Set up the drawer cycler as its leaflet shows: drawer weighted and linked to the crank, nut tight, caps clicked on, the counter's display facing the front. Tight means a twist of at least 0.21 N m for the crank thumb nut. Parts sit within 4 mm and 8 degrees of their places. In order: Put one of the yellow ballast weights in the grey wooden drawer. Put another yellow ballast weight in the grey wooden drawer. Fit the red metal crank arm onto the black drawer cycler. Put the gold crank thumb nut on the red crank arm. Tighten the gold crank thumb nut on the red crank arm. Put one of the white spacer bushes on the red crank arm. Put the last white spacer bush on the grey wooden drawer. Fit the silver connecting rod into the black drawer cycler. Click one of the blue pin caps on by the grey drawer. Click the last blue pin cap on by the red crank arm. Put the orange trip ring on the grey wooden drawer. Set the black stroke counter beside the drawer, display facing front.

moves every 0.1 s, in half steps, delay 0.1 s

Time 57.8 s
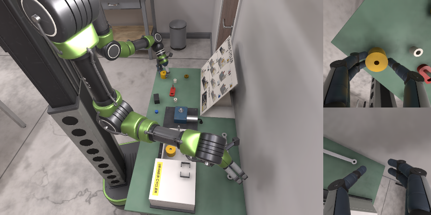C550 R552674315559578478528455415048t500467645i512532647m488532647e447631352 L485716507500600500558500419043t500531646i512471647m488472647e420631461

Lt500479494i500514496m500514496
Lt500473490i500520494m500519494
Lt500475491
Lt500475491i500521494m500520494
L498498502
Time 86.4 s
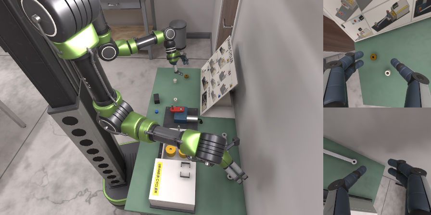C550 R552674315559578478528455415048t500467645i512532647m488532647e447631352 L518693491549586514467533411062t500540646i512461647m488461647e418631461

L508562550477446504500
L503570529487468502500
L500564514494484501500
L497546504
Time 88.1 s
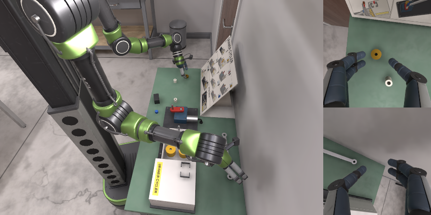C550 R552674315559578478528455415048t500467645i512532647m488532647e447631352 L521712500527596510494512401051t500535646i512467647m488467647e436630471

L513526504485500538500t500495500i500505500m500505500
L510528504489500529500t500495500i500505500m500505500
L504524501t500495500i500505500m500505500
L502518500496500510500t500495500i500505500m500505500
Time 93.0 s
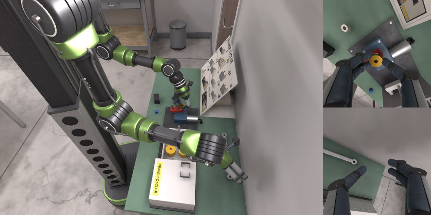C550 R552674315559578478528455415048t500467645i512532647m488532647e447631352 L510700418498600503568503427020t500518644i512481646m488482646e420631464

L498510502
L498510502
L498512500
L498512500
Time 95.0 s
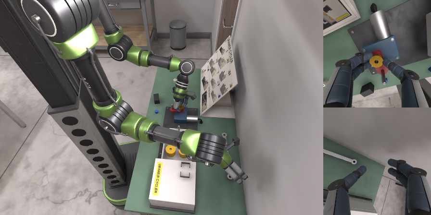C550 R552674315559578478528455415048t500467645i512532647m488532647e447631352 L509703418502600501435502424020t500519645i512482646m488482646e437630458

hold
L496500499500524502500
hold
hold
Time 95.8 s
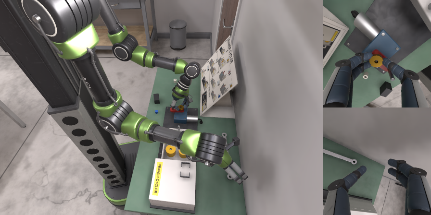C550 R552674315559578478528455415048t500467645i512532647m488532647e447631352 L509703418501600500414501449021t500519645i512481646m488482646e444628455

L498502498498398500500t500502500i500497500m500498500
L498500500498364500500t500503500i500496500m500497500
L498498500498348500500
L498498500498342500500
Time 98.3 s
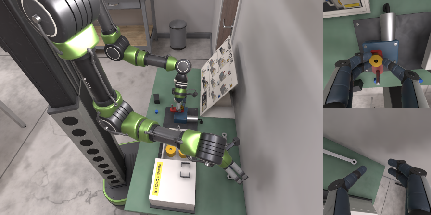C550 R552674315559578478528455415048t500467645i512532647m488532647e447631352 L509703418501600501459501409020t500518644i512480646m488482646e434630459

L496494501499600504500
hold
L498496500t500483493m500514495
Lt500484494i500515495m500513496
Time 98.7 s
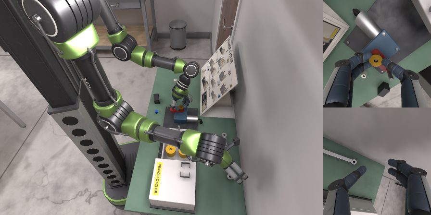C550 R552674315559578478528455415048t500467645i512532647m488532647e447631352 L508702419500600500415500448020t500518644i512480646m488482646e443629455

hold
Lt500485494i500514495
L498496500500496500500t500493497i500507498m500507498
L498496500500490500500t500500499i500501500m500501500
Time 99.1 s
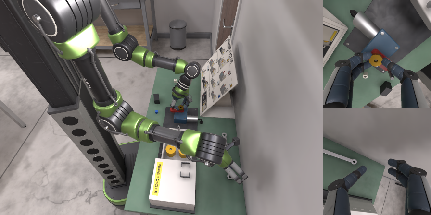C550 R552674315559578478528455415048t500467645i512532647m488532647e447631352 L508702419500600500413500451020t500518645i512480646m488482646e444628455

L498498498500462498500t500502500i500499500m500499500
L500498498500418498500t500503500i500498500m500498500
L500500498500378498500t500503500i500497499m500497499
L500500500500354500500t500503500i500497500
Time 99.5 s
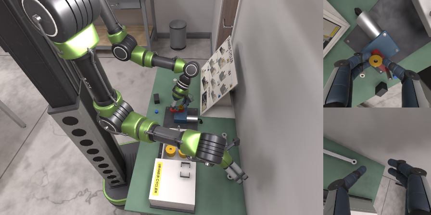C550 R552674315559578478528455415048t500467645i512532647m488532647e447631352 L509702418500600500423500437025t500520645i512478647m488479647e442629456

L498500500500344500500i500499500
L500498502498340500500t500502500m500499500
L500498502498344498500m500499500
L500498502499352496500t500502500i500499500
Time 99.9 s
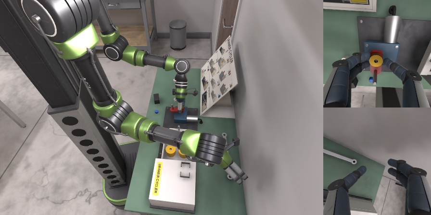C550 R552674315559578478528455415048t500467645i512532647m488532647e447631352 L509702418499600502493502400030t500523645i512476646m488477646e429631460

L502496500499370496500t500502501
L502496498497410495500m500499500
L502496498497450495500
L500498498
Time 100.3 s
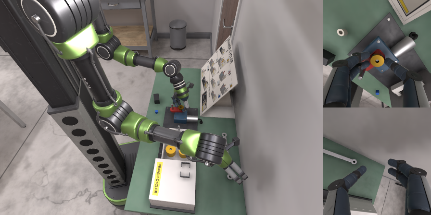C550 R552674315559578478528455415048t500467645i512532647m488532647e447631352 L509702419499600501562502422033t500526645i512475646m488476646e420631464

hold
hold
hold
Lt500499500i500501500
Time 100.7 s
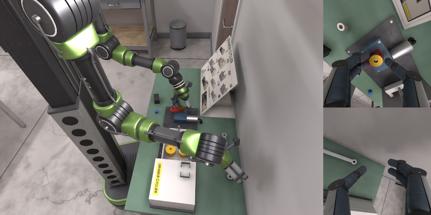C550 R552674315559578478528455415048t500467645i512532647m488532647e447631352 L510702418500600500569500427033t500526646i512475646m488476646e419631464

L498500502500504498500t500495500i500505500m500504500
L498500502500510500500t500495500
L498500502500528500500t500495500i500505500m500504500
L498498500500550500500t500495500i500505500m500504500
L496498501500584500500i500499500m500504500
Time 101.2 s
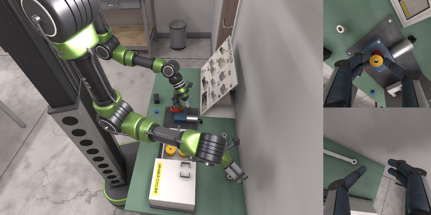C550 R552674315559578478528455415048t500467645i512532647m488532647e447631352 L509702418500600500562500422024t500521646i512479647m488479646e419631464

L494500499500612500500t500496499i500503499m500502500
L494500499500630500500t500488495i500510497m500507498
L496498499498640502500t500482491i500514495m500511495
L496498501498642502500t500487495i500510497m500508497
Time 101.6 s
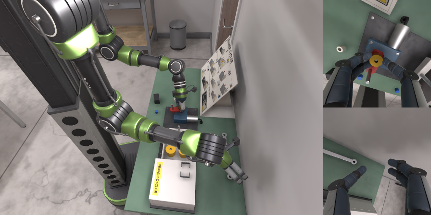C550 R552674315559578478528455415048t500467645i512532647m488532647e447631352 L509702418500600501508501400021t500519645i512481646m488481646e425631462

L496496501498644502500t500486495i500511496m500509497
L495496503498644502500t500484495i500513496m500511497
L495496503500636502500t500484493i500514495m500512496
L496496501499598504500t500484493
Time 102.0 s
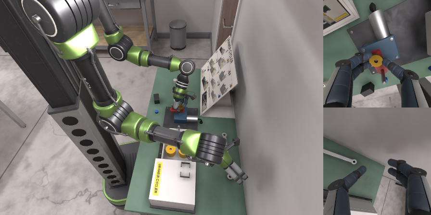C550 R552674315559578478528455415048t500467645i512532647m488532647e447631352 L509703418501600500434501425020t500518645i512481646m488482646e437630458

L496496501500556502500t500485494i500513496m500511496
hold
hold
hold
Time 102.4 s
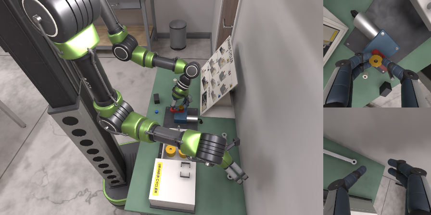C550 R552674315559578478528455415048t500467645i512532647m488532647e447631352 L509703419500600500413500450020t500518645i512480647m488481646e443629455

Lt500486495
L498496500500496500500t500493498i500507498m500506498
L498498500500490500500t500501500i500501500m500501500
L498498500500462500500t500501500i500499500m500499500
L498498500500418500500t500502500i500497500m500498500
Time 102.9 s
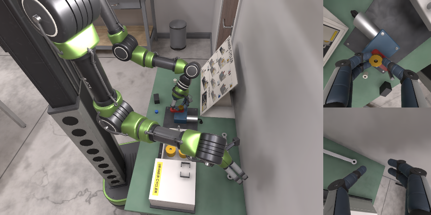C550 R552674315559578478528455415048t500467645i512532647m488532647e447631352 L509702418500600500414500450022t500519645i512480647m488480646e444628455

L498500500500378500500t500503500i500496500m500497500
L500500500500354500500
L500498500498344500500t500502500
L500498500498342498500t500503500
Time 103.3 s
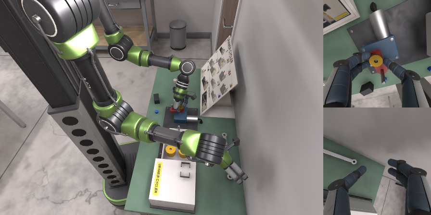C550 R552674315559578478528455415048t500467645i512532647m488532647e447631352 L509703418500600501452501412028t500522645i512476647m488477647e436630458

L500498502498346498500m500499500
L500498500498354498500
L502496500497370495500t500501500
L502496498497410495500
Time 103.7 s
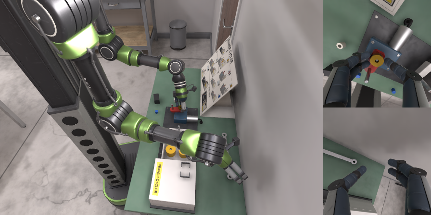C550 R552674315559578478528455415048t500467645i512532647m488532647e447631352 L509703419498600502535502406032t500525645i512475647m488476647e423631462

hold
L500498498499480496500
hold
L498498500500498498500
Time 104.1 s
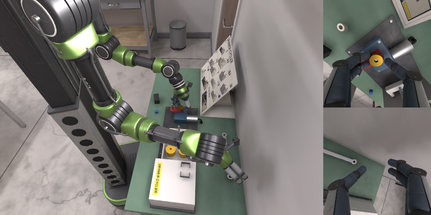C550 R552674315559578478528455415048t500467645i512532647m488532647e447631352 L510702418499600500568500427033t500525645i512475647m488476647e419631464

L498498502
hold
hold
hold
L498500502
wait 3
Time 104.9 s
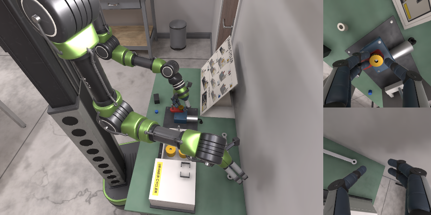C550 R552674315559578478528455415048t500467645i512532647m488532647e447631352 L509702418500600500569500427033t500525645i512475647m488476647e419631464

L498498502500504500500t500495500i500506499m500505500
L498498502500510500500
L498498502500528500500i500506500m500505500
L498500502500550500500i500501500m500501500
L496500501500584500500t500492497i500506498m500506498
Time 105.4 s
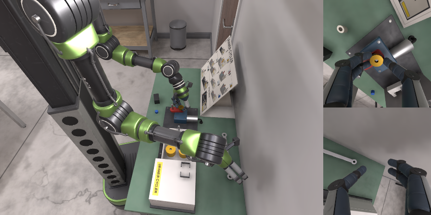C550 R552674315559578478528455415048t500467645i512532647m488532647e447631352 L509702418500600500562500422024t500521645i512480647m488480647e419631464

L496500501500612500500t500484493i500512495m500512495
L494498499500630502500t500480491i500514494m500515494
L494498499498640502500i500513496m500512496
L494496501498642502500t500480492i500514495m500513495
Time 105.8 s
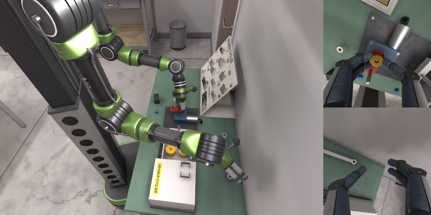C550 R552674315559578478528455415048t500467645i512532647m488532647e447631352 L509703418500600501508501400020t500519644i512482645m488483645e425631462

L494496501498644502500m500514495
L493496503500644502500i500515495
L493496503500636502500
L493496503499598504500
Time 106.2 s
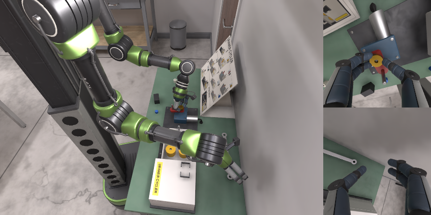C550 R552674315559578478528455415048t500467645i512532647m488532647e447631352 L509703418502600501434502425020t500519644i512482646m488482646e437630458

L493496503499556504500
hold
Lt500483493
hold
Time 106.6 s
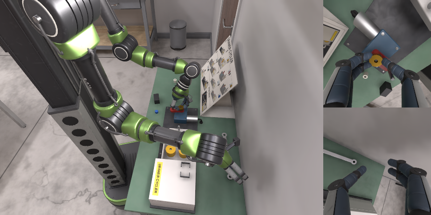C550 R552674315559578478528455415048t500467645i512532647m488532647e447631352 L509703419500600500413500451020t500518644i512481646m488482646e443629455

hold
L498498502500500500500t500484494i500515494m500514495
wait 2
L496498501
L498498502500500500500
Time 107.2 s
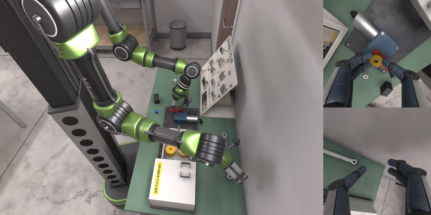C550 R552674315559578478528455415048t500467645i512532647m488532647e447631352 L509703419500600500412500452020t500518644i512481646m488482646e444628455

hold
hold
hold
L498498502500500500500
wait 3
L496498501500492500500t500487495i500511496m500511496
L496498501500478500500t500495499i500504499m500504499
L496498501500438500500t500501500i500499500m500499500
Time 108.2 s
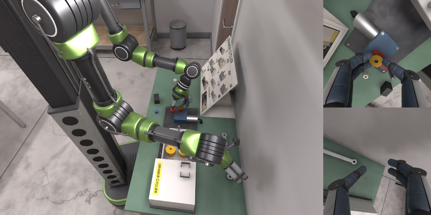C550 R552674315559578478528455415048t500467645i512532647m488532647e447631352 L509703419500600501413500450020t500519644i512481646m488482646e444628455

L496498501500396500500t500502500i500498500m500498500
L498498500498362498500t500503500i500497500m500498500
L498498500498346498500m500498500
L500498500498342498500t500502500
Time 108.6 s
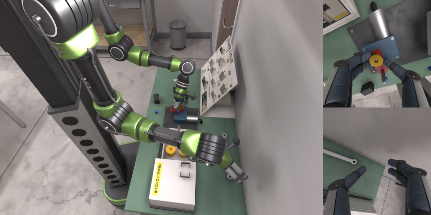C550 R552674315559578478528455415048t500467645i512532647m488532647e447631352 L509703419500600502452501412026t500522645i512478646m488479646e438630458

L502498500498342498500i500499500m500498500
L502496500496348497500i500499500m500498500
L502496500497356495500t500501500
L502496498495388495500
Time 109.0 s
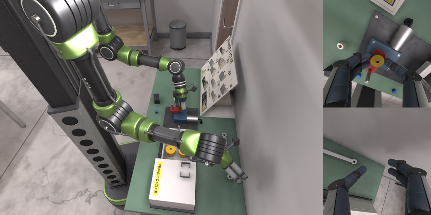C550 R552674315559578478528455415048t500467645i512532647m488532647e447631352 L509703419498600502534503406030t500524645i512477646m488477646e425631462

L502496498497430495500
hold
Li500499500
L498498500t500501500
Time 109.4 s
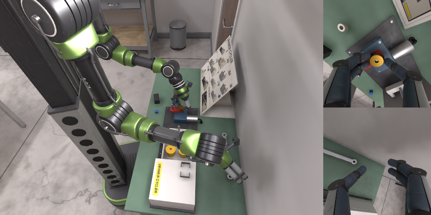C550 R552674315559578478528455415048t500467645i512532647m488532647e447631352 L509702419499600500568501427031t500525645i512477646m488476646e419631464

Lm500499500
hold
Lt500496500i500504500m500505500
L498500502500504500500m500505500
L498500502500512500500i500504500m500505500
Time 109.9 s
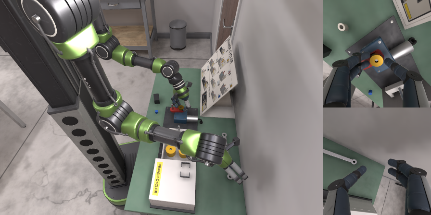C550 R552674315559578478528455415048t500467645i512532647m488532647e447631352 L509702418500600500569500427031t500525645i512477646m488477646e419631464

L498500502500530500500t500496500i500504500m500504500
L498498502500554500500t500501500i500499500m500501500
L496498501500586500500t500492497i500506498m500507498
L496500499500614500500t500483493i500513495m500513495
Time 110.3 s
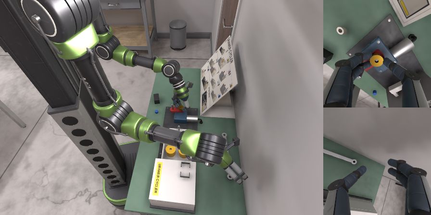C550 R552674315559578478528455415048t500467645i512532647m488532647e447631352 L509702418500600501558501419024t500522645i512480646m488481647e420631464

L496500499498632500500t500478490i500516494m500516493
L494498499498640502500t500479491m500514494
L494496501498642502500i500515495m500515495
L494496501498644502500t500479491m500515494
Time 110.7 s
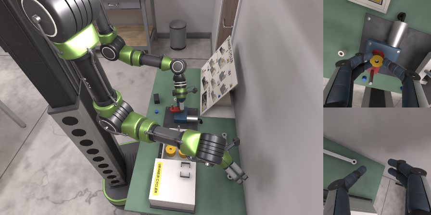C550 R552674315559578478528455415048t500467645i512532647m488532647e447631352 L509703418501600501496501400020t500520644i512482645m488483646e428631461

L493496503498644502500i500516494
L493496503499634504500m500516494
L494496501499594504500
L494496501499552504500
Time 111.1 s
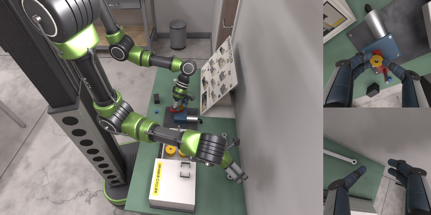C550 R552674315559578478528455415048t500467645i512532647m488532647e447631352 L509703419502600500426501433020t500519644i512482646m488483646e440629457

Lt500481492
hold
hold
L496498501500500500500
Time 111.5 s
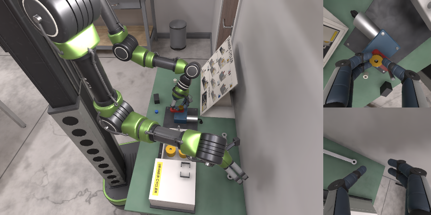C550 R552674315559578478528455415048t500467645i512532647m488532647e447631352 L509703419500600500413500451020t500519644i512481646m488483646e444628455

hold
hold
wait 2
L496498501500492500500t500490496i500509497m500509497
L496498501500478500500t500499500i500501500m500501500
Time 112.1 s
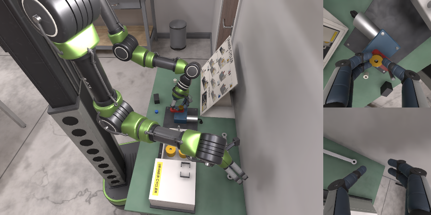C550 R552674315559578478528455415048t500467645i512532647m488532647e447631352 L509703419500600500412500452020t500519644i512481646m488483646e444628455

L496498501500438500500t500501500i500499500m500499500
L496498499500396500500t500503500i500498500m500498500
L498498500500362500500i500498500m500498500
L500498500498346500500
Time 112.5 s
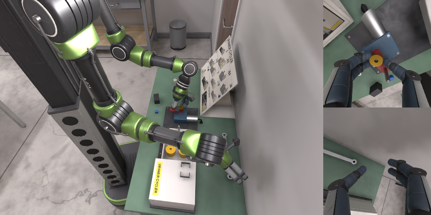C550 R552674315559578478528455415048t500467645i512532647m488532647e447631352 L509703419500600501434501425025t500521644i512479646m488479647e441629457

L500498500498340498500
L500498500496338497500
L502496500496344497500i500499500m500499500
L502496498497354495500
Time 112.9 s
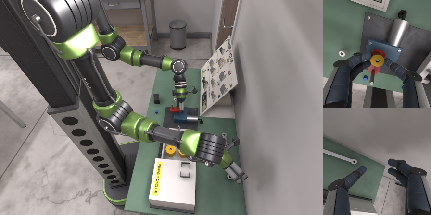C550 R552674315559578478528455415048t500467645i512532647m488532647e447631352 L509703419499600502514502401028t500523644i512478646m488479647e428631461

L504494499497386495500
L503494496497430493500
L502494498497466495500
Lm500498500
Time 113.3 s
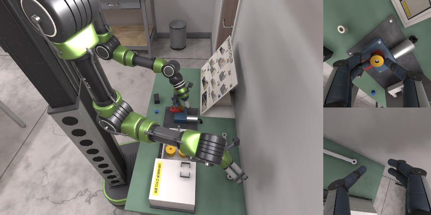C550 R552674315559578478528455415048t500467645i512532647m488532647e447631352 L509702419499600501566501425028t500523644i512477646m488478647e420631464

Lt500501501i500499500
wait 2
Lt500501500
Lt500501501m500501500
L498500500498502500500t500496501i500504501m500505500
L498500500500506500500
